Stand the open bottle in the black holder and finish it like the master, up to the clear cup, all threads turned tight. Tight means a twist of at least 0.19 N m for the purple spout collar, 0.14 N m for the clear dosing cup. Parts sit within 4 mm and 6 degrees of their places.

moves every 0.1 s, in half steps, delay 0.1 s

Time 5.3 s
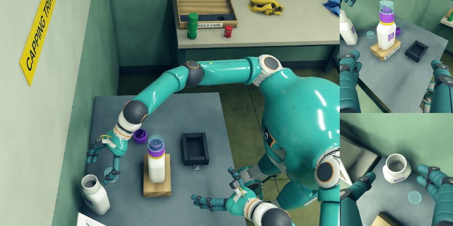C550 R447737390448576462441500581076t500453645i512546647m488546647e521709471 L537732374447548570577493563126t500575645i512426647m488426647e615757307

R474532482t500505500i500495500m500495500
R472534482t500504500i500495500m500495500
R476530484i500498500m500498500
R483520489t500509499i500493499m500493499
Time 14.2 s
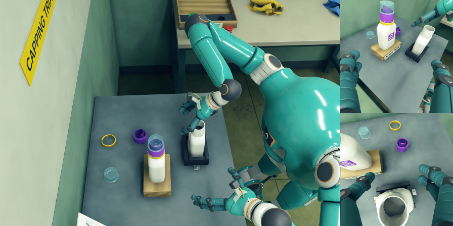C550 R513742445438578508510498600080t500450646i512548647m488549647e528686510 L537732374447548570577493563126t500575645i512426647m488426647e615757307

R403530526506480499500
R403532528507478497500
R405534528507478497500
R405534528506478499500
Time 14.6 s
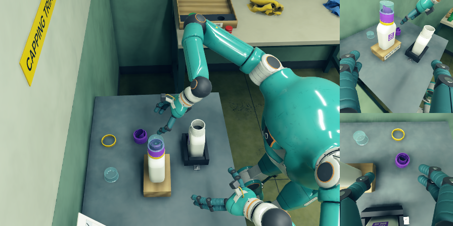C550 R491749451439579502495493600081t500450646i512549647m488549647e528695523 L537732374447548570577493563126t500575645i512426647m488426647e615757307

R405534528506478499500e504524529
R405534528506480499500e503518521
R405534528506480499500
R405536528506480499500
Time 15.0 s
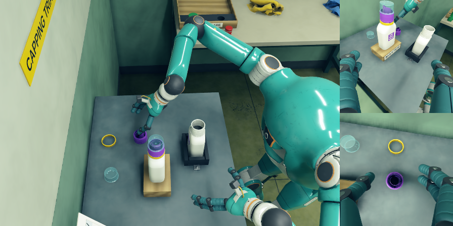C550 R469757457441580497479488597081t500450646i512549647m488549647e528701529 L537732374447548570577493563126t500575645i512426647m488426647e615757307

R405534526506480499500
R414532522504482499500
R425528517504486501500
R446520512502490500500
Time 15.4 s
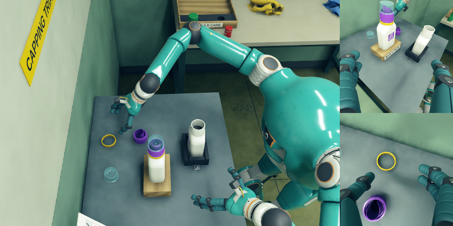C550 R450764463443582493465484592081t500450646i512549647m488549647e526707529 L537732374447548570577493563126t500575645i512426647m488426647e615757307

R467512507500494500500
R486504502
R496500499
hold
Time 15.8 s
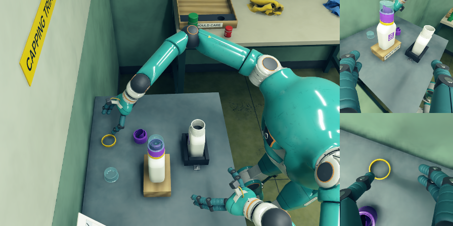C550 R443767464443582491462484591081t500450646i512549647m488549647e524710527 L537732374447548570577493563126t500575645i512426647m488426647e615757307

hold
R494508499
R486516498
R472530496
R464542495
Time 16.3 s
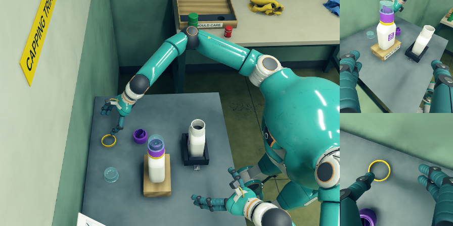C550 R442768464443582491462484591081t500450646i512549647m488549647e524711525 L537732374447548570577493563126t500575645i512426647m488426647e615757307

R468548497
R484544502e492516487
R509528520
R531512539
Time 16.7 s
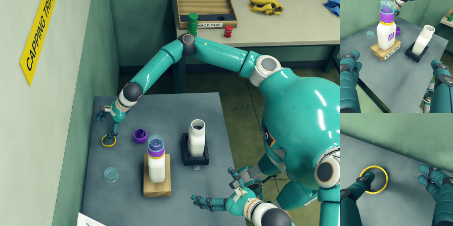C550 R435778463444582491462484591081t500450646i512549647m488549647e521716521 L537732374447548570577493563126t500575645i512426647m488426647e615757307

R541506551
R543502553
R545500553
R545500551
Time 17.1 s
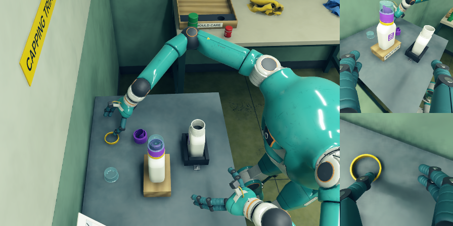C550 R443780473443582491462483591081t500450646i512549647m488549647e526714532 L537732374447548570577493563126t500575645i512426647m488426647e615757308

R543500551
R541496551
R531484537500500498500
R520474517499504494500
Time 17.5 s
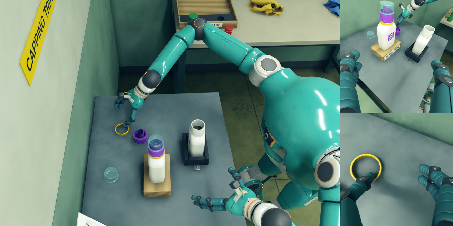C550 R453780485443582491462483591081t500450646i512549647m488549647e534712544 L537732374447548570577493563126t500575645i512426647m488426647e615757308

R505468482493520479500
R495468453487534462500e455482435
R491472436487542454500
R495480439490542456500
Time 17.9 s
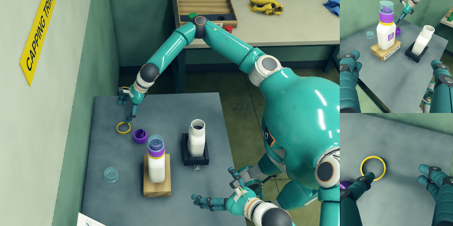C550 R455774482456589493473494596081t500450646i512549647m488549647e532709540 L537732374447548570577493563126t500575645i512426647m488426647e615757307

R499488455493532467500
R498492473497520479500
R500498488499510492500
R501500496
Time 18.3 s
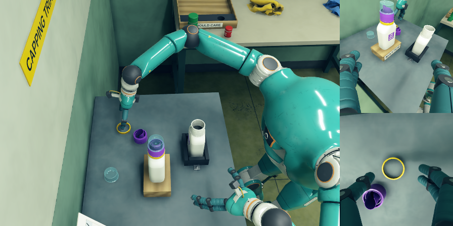C550 R455770472479598496497504600081t500450646i512549647m488549647e524709525 L537732374447548570577493563126t500575645i512426647m488426647e615757307

hold
hold
R498508500501500496500t500505500i500497500m500497500
R496516497501500490500i500496500m500496500
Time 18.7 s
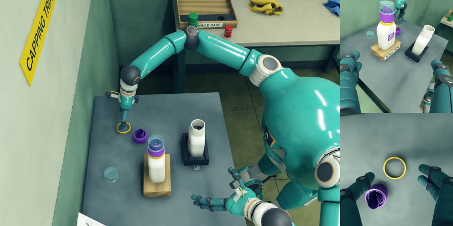C550 R455770472479598496499504600081t500450646i512549647m488549647e524709524 L537732374447548570577493563126t500575645i512426647m488426647e615757307

R493530495505500482500t500505500
R491540493505500477500i500496500m500496500
R493544491505500479500i500498500m500498500
R495540493502500484500t500499500i500498500m500498500
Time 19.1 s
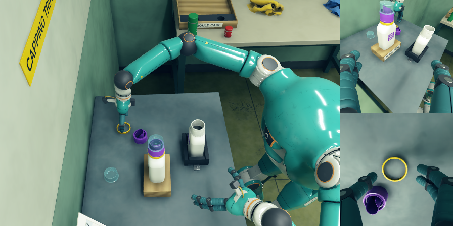C550 R454776471492600499499501600072t500455646i512545647m488545647e520713516 L537732374447548570577493563126t500575645i512426647m488426647e615757307

R498528498501500492500t500501500i500497500m500497500
R500514500t500506499i500493499m500493499
R500506500t500502500i500499500m500499500
R500502500500500500500t500499500i500502500m500501500
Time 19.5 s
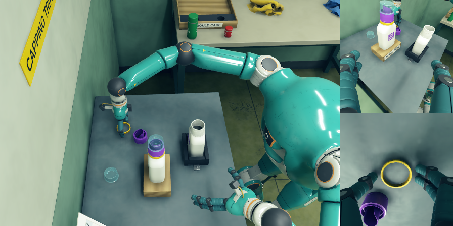C550 R454783470500600500499500600067t500457646i512541647m488542647e518718510 L537732374447548570577493563126t500575645i512426647m488426647e615757307

Rm500503500
Rm500503500
Rt500504500i500496500m500496500
Rt500512500i500488500m500488500
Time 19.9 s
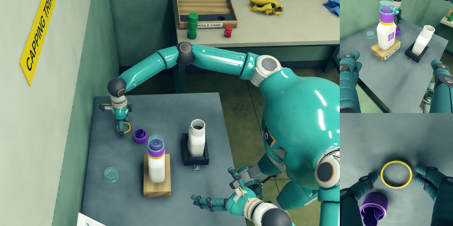C550 R454783470500600500499500600068t500456646i512542647m488542647e518718510 L537732374447548570577493563126t500575645i512426647m488426647e615757307

hold
Rt500502500i500498500m500498500
Rt500505499i500497499m500497499
Rt500510498i500494499m500494499
Rt500511498i500492499m500492499
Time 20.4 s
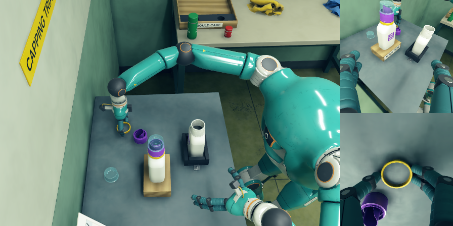C550 R454783470500600500499500600054t500464646i512535647m488535646e518718510 L537732374447548570577493563126t500575645i512426647m488426647e615757307

R500492500t500512498i500491499m500490499
R502480500
R508460497
R519440493
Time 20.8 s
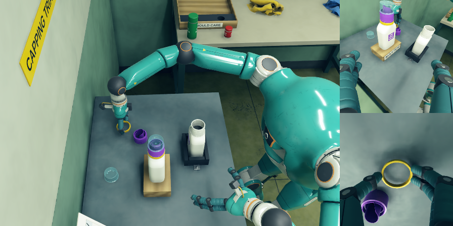C550 R455780470500600500499500600051t500465645i512534646m488534647e518717510 L537732374447548570577493563126t500575645i512426647m488426647e615757307

R537424483
R554418478
R562416475500500498500e519450523
R567418473e519450519
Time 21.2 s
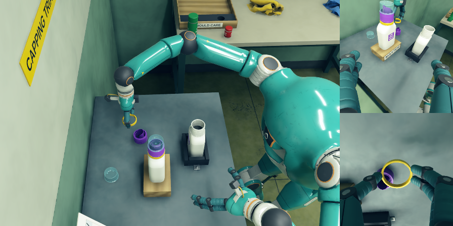C550 R464763466499600500499500600051t500465645i512534646m488534647e521708515 L537732374447548570577493563126t500575645i512426647m488426647e615757307

R571422472e520454517
R575426471
R579430469
R584434466
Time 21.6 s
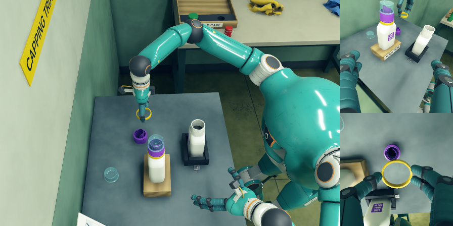C550 R480746460499600500499500600051t500465645i512534646m488534647e525698519 L537732374447548570577493563126t500575645i512426647m488426647e615757307

R586444466
R590450465
R595460461
R599472460e513470492
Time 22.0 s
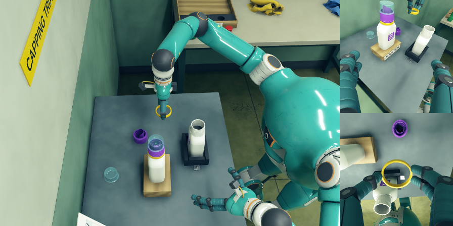C550 R500734452499600500499500600051t500465645i512534646m488534647e529691520 L537732374447548570577493563126t500575645i512426647m488426647e615757307

R601488460e512472490
R599498462501500496500e506480487
R586512468e502486484
R567522473
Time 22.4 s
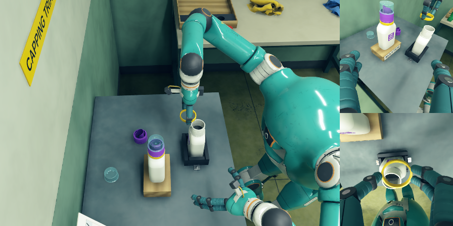C550 R522732444499600500499500600051t500465645i512534646m488534647e531685518 L537732374447548570577493563126t500575645i512426647m488426647e615757307

R539524485
R515518494
R502510498
R500504500
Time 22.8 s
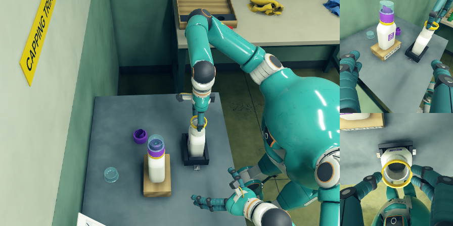C550 R529736441500600500499500600051t500465645i512534646m488534647e531685516 L537732374447548570577493563126t500575645i512426647m488426647e615757307

hold
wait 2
R498502500
R498506500
R498510500
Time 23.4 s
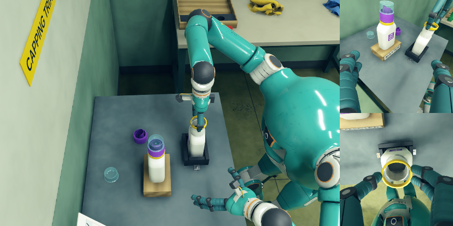C550 R529737441500600500499500600051t500465645i512534646m488534647e530685516 L537732374447548570577493563126t500575645i512426647m488426647e615757307

R500510500
R500510500
R500510500
R500510500
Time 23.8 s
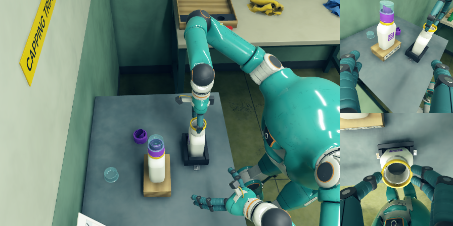C550 R529739441500600500499500600051t500465645i512534646m488534647e530686516 L537732374447548570577493563126t500575645i512426647m488426647e615757307

R500510502
R500510502
R500510500
R500510500
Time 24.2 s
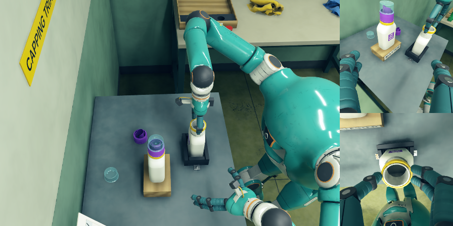C550 R529741441500600500499500600051t500465645i512534646m488534647e529687516 L537732374447548570577493563126t500575645i512426647m488426647e615757307

R500510500
R500510500
R500510500
R500510500
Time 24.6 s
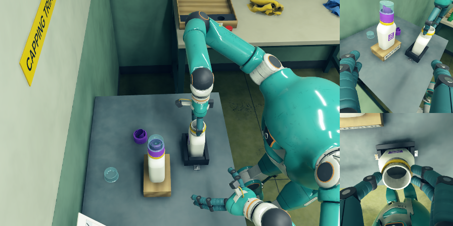C550 R529744441500600500499500600051t500465645i512534646m488534647e529688516 L537732374447548570577493563126t500575645i512426647m488426647e615757307

R502512500
R502512500
R500510500
R500510500
